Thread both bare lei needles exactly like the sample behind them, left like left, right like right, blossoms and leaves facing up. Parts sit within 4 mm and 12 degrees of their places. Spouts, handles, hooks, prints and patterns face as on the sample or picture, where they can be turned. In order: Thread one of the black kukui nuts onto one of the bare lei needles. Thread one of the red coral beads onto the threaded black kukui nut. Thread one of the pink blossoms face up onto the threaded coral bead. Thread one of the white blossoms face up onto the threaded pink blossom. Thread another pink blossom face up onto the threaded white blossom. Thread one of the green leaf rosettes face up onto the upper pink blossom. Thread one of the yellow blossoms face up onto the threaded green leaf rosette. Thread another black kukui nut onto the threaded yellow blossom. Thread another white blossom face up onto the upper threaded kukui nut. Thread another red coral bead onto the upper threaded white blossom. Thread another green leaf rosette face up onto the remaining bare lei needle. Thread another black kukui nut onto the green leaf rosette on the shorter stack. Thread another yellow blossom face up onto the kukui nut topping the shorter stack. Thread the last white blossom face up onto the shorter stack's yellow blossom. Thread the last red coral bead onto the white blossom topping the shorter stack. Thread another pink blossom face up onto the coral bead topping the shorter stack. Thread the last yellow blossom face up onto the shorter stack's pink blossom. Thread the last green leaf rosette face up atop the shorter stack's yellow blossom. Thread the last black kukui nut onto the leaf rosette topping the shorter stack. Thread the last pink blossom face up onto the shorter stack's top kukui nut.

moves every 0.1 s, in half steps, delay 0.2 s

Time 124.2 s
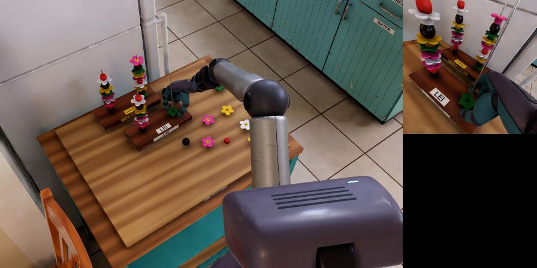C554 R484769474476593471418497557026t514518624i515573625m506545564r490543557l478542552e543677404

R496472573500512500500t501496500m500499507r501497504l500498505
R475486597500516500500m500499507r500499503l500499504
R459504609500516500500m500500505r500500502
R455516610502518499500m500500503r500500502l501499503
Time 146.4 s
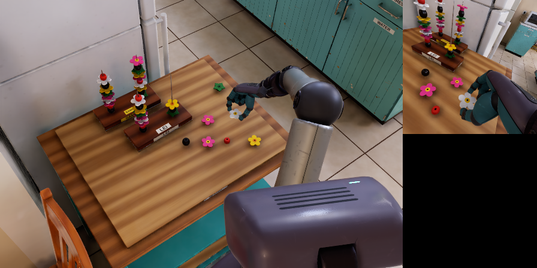C554 R532760468471593476429496570022t515520624i515570625m507544567r490541560l479541554e564663391

R391388510
R393388509t501506499i501495499r500501499l500500499
R393390509
R393390509
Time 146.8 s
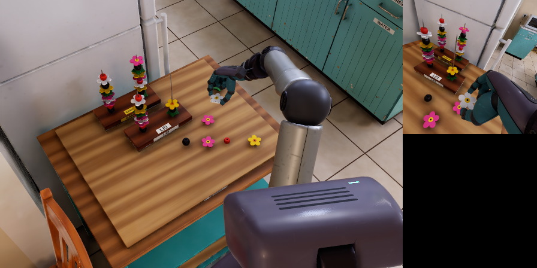C554 R515743470471593476429497570022t515520624i515570625m507544567r490541560l479541554e555657386

R393394509
R396400507
R404418507
R414440506
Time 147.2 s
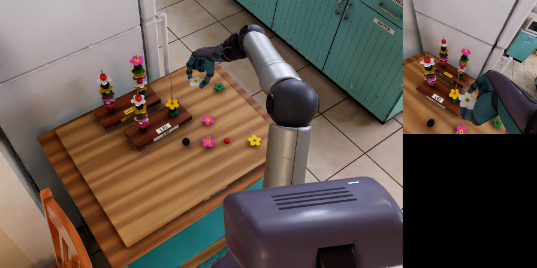C554 R499726472471593476429497570021t515521624i516570625m507544567r490542559l479541553e548655384

R435472505
R454496502
R477508500
R490506499
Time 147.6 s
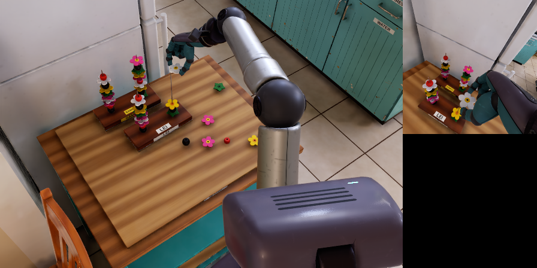C554 R486718473471593476429497570021t515521624i516570625m507544567r490542559l479540553e543656384

hold
hold
hold
hold
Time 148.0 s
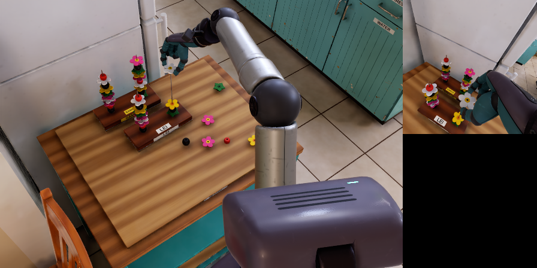C554 R483719473471593476429496570021t515521624i516570625m507544567r490542559l479540553e542656385

hold
R502500499
R502504499
R502508499
R502512499
R501512497
hold
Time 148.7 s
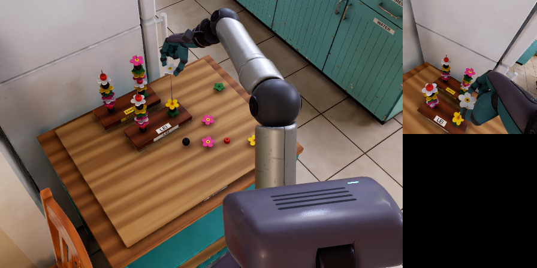C554 R483720474471593476429496570021t515521624i516570625m507544567r490542559l479541553e542656385

R501504497
hold
hold
hold
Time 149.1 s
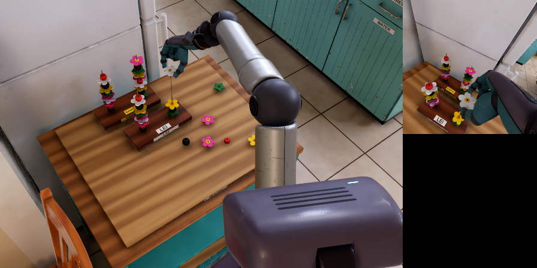C554 R483721474471593476429496570021t515521624i516570625m507544567r490542559l479540553e543657385

R502520499
R502546499
R502576499e495516519
R501598497
R501612497
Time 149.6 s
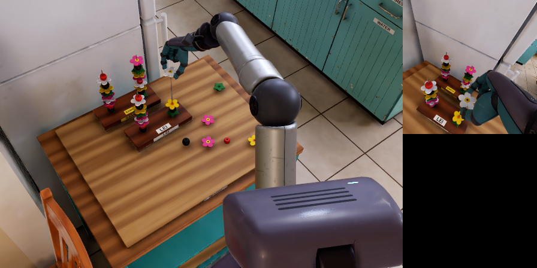C554 R484725474471593476429496570021t515521624i516570625m507544567r490542559l479540553e543658387

R501616497
R501610497
R501598497
R502576499
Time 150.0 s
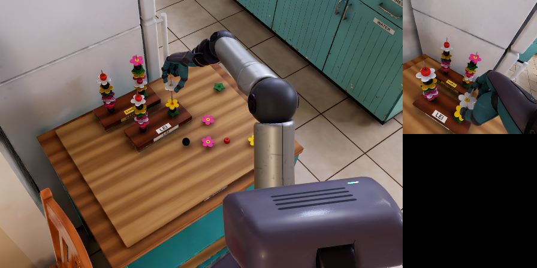C554 R483742474471593476429496570021t515521624i516570625m507544567r490542559l479540553e543662392

R501558497
R501532497
R501516497
hold
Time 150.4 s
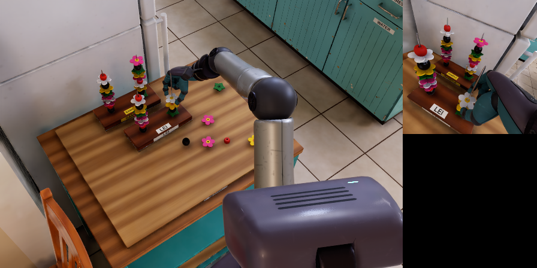C554 R483755474471593476429496570021t515521624i516570625m507544567r490542559l479540553e544666396

hold
hold
hold
R501496497t501503500i500498500
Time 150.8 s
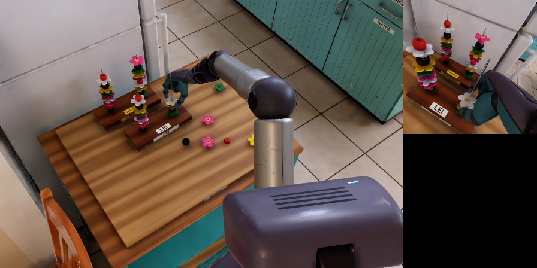C554 R483756474471593476429496570021t515521624i516570625m507544567r490542559l479540553e544666396

R502496499t500501500i500499500
R503492501t500498500i500502500
R507488503t500496500i500504500
R518474503t500492500i500508500m500500502r500499502l500500502
R533464501500502500500t500494500i500507500m500500504r500500502l500500503
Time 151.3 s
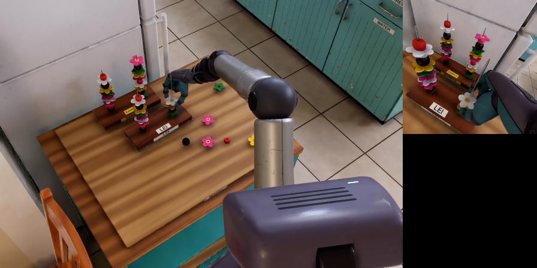C554 R484756474471593476429496570024t515519624i516572625m507544567r490542559l479540553e544666396

R563464487m500500505r500500502l500500503
R588478472m500500504r500500502
R604506455i500501500m500500503l500500502
R606530444r500500502
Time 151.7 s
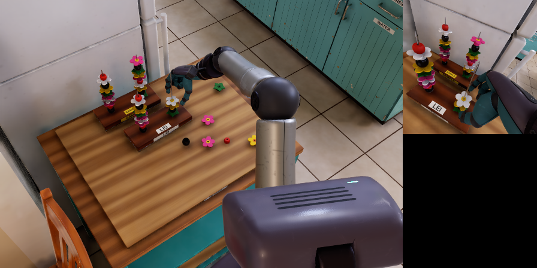C554 R489751473471593476430496571033t515513624i516579625m507544571r490542561l478540556e547663393

R605548438
R601556436r500500502l500499501
R599558435m500500501e549492484
R600558437
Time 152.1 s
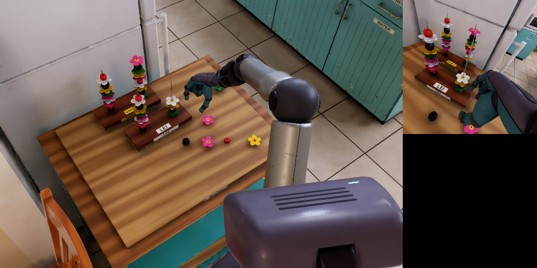C554 R506755465471593476430496571034t515513624i515580625m507544574r490542564l478540558e557659388

R593558441r500499501l501500501
R584558446500498500500
R567554456l501500501
R550548467
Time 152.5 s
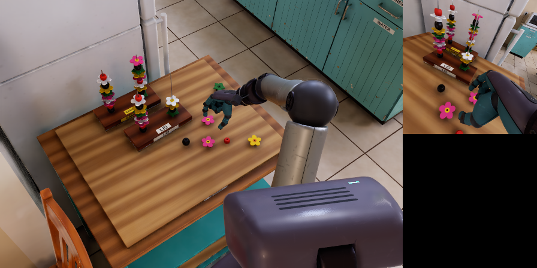C554 R521765456471593476430496571034t515513624i515580625m507543574r490541565l479539559e564659387

R533536477
R519526486
hold
hold
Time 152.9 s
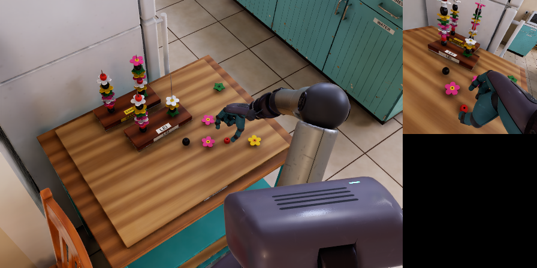C554 R529772451471593476429496570034t515513624i515580625m507543574r490540566l479539560e569661388

hold
hold
R500512496t500505500i499495500
R500522496
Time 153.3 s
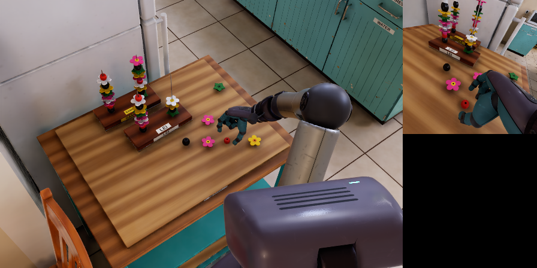C554 R529773451471593476429496570034t515513624i515580625m507543574r490540566l479539560e569662388

R501526494t500505500i500495500
R501522497t500504500i500495500
Rt500504500
Rt500504500i500496500
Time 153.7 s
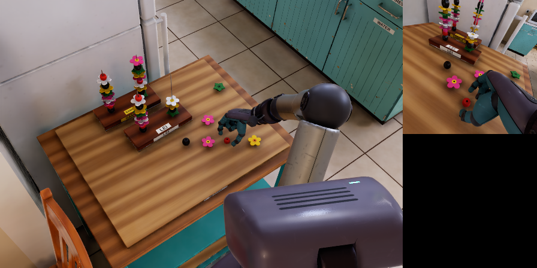C554 R530777450471593476429496570025t515518624i515574625m507543574r490540566l479539560e570664390

Rt500504500i500496500
R501500497t500504500i500496500
Rt500504500i500496500
Rt500504500i500496500
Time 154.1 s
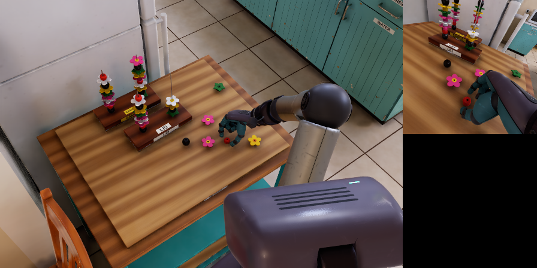C554 R530778450471593476429496570018t515523624i515569625m507543574r490540566l479539560e571664390

Rt500504500i500496500
Rt499505500i500496500
Rt499505500i500495500
Rt500505500i501495500
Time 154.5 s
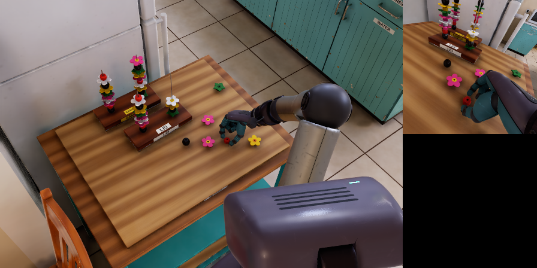C554 R530778450471593476429496570011t515528624i515564625m507543574r490540566l479539560e571664390

Rt500505500i500495500
Rt500503499i500497499m500500499
Rt501507497i501493497m500500497r500500498l500500498
R499498498t501509497i502492497r500500497
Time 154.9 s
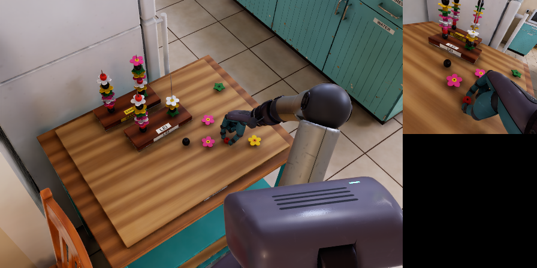C554 R530778450471593476429496570007t515531625i515561626m507544574r490540566l479539560e571664390

R496492500i501492498m500500497l501500497
R490482504m500500497r500500497
R478466511m500500497l501500498
R466448516m500500497r499500497l500500498
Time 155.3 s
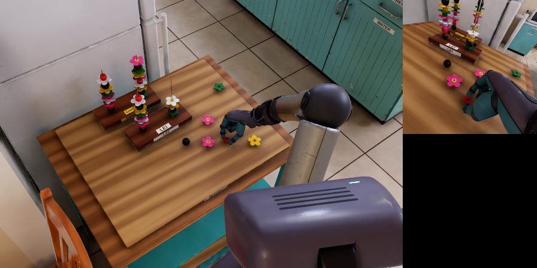C554 R529777451471593476429496570006t515532624i515561625m507544570r491540562l479539557e570664390

R452426525
R442408531m500500497r500500497l500500498
R435394535
R430388536m500500497r500501498l500501498
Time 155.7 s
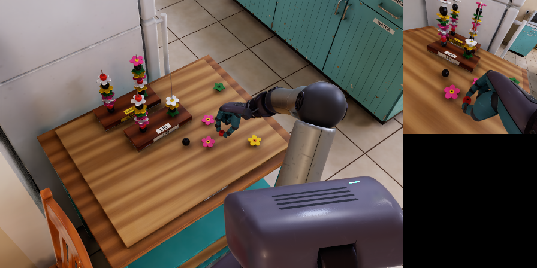C554 R523768454471593476429496570006t515532624i515561625m507544567r490540559l479540554e565660387

R430386538
R430384538i501492497m500501498r500501498l500501498
R430384538
R427382538
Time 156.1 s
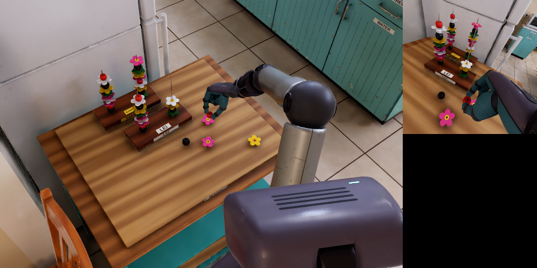C554 R512750461471593476429496570006t515531624i515560625m507544564r490541557l479541552e557655383

R429382537m500500499r499502499l500501499
R430384538
R427390538
R422398534
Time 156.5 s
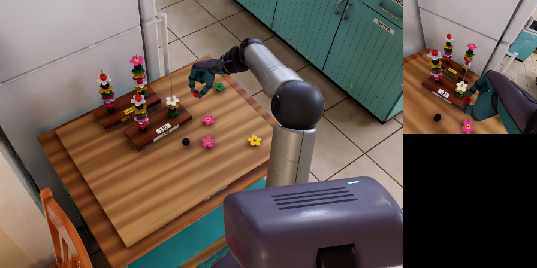C554 R501732467471593476429496570006t515531624i516560625m507545563r490543556l478542551e551654382

R422420526
R426446522
R443478514
R460500508
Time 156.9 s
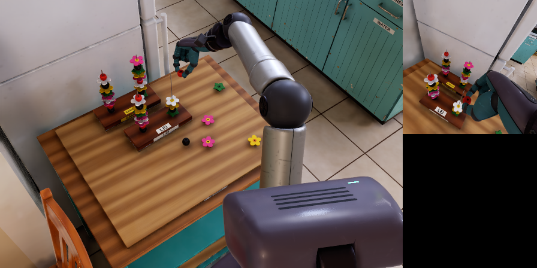C554 R489719472471593476429496570006t515531624i516560625m507545563r490543556l478542551e545655383

R479510504
hold
hold
hold
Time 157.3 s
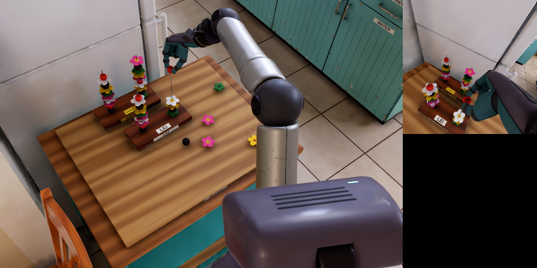C554 R484719473471593476429497570006t515531624i516560625m507545563r490543556l478542551e543656385

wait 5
R503498498
hold
R505500497
hold
R503504498
R502506499
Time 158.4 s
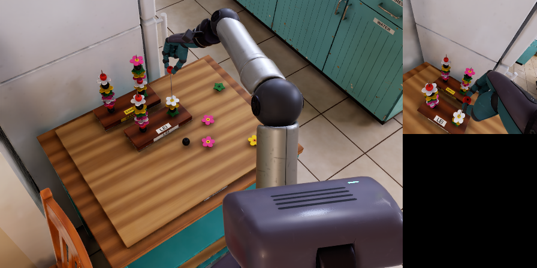C554 R484719473471593476429496570006t515531624i516560625m507545563r490543556l478542551e543656385

R501510497
R501512497
R501512497
hold
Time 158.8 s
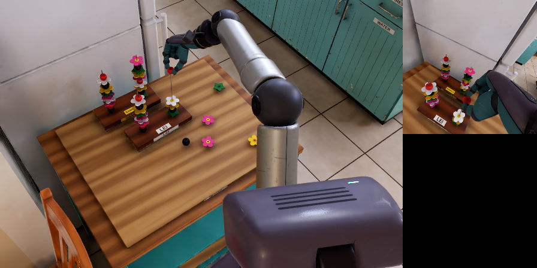C554 R484721474471593476429496570006t515531624i516560625m507545563r490543556l478542551e544656385

hold
hold
hold
R501524497
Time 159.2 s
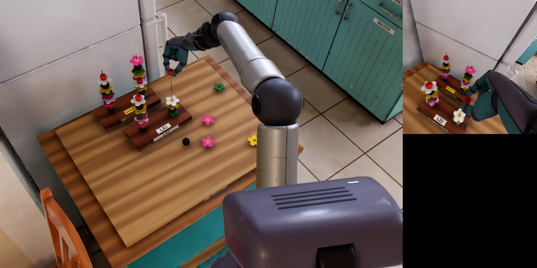C554 R484722473471593476429496570006t515531624i516560625m507545563r490543556l478542551e544657386

R501554497
R502592499
R502616499e498528532
R501622497
R501616497
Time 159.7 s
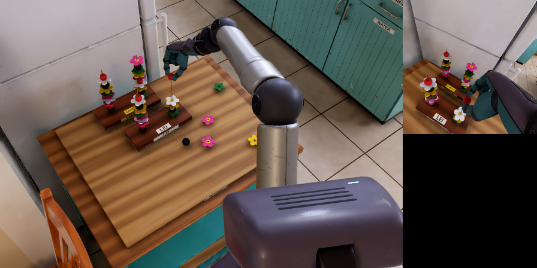C554 R484731474471593476429496570006t515531624i516560625m507545563r490543556l478542551e544659389

R501592497
R502568499
R501540497
hold
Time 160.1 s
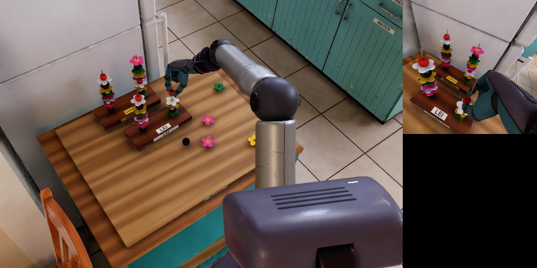C554 R484748474471593476429496570006t515531624i516560625m507545563r490543556l478542551e544664394

hold
hold
R502500499
hold
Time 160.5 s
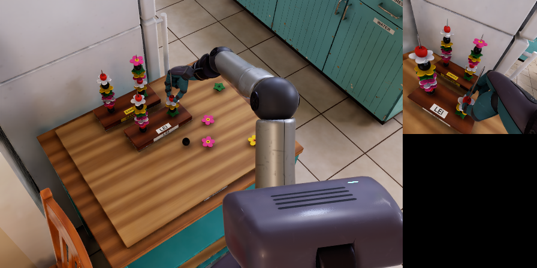C554 R484752473471593476429496570006t515531624i516560625m507545563r490543556l478542551e544665394

Rt500507498i501494498
Rt500502500i500498500
R502496499t500499500i500501500
R506496501t500497500i500503500
R511496507t500495500i500505500
R527492517500502500500t500484500i500517500m500499505r500498504l500498504
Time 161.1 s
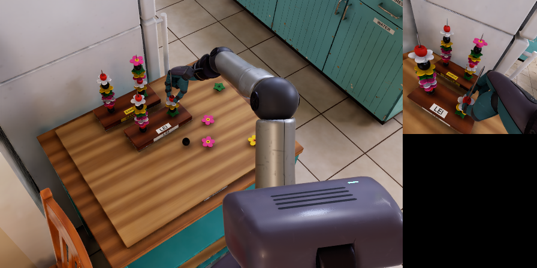C554 R484752474471593476429496570008t515530624i515562625m507545563r490543556l478542551e545665395

R543490525t500482500i499519500m500499506r500499504l500499503
R568504519i500514500m499500506r500498507l501498506
R586528506m499500506l501500503
R593558487m500500505r500500504l500500503
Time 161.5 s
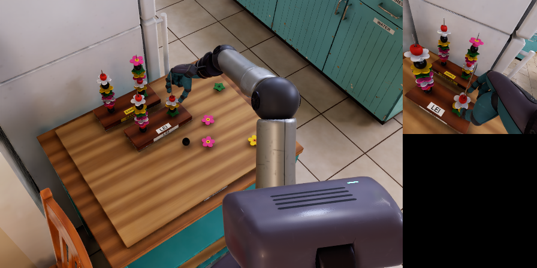C554 R488751476471593476430496571033t515514625i515580625m507544568r490541559l478540554e547666396

R592578474r500500502l500500502
R585584471m500500502r500500502
R578578474
R566566478r500500501l501500501
